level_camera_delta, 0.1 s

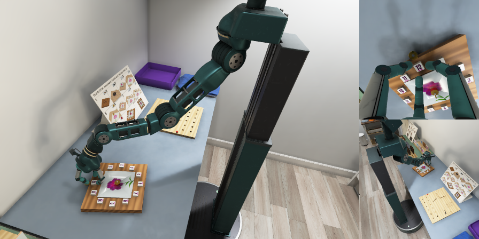R -309 804 590, 0 100 -1, 84 1 55, 35, tips 0 -26 152, 21 12 152, -23 13 152. Base. Camera 857, 5 60 80, 100 -9 0

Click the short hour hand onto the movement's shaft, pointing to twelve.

R500482500500500500501t500500500i501500501m499500500 B500500500
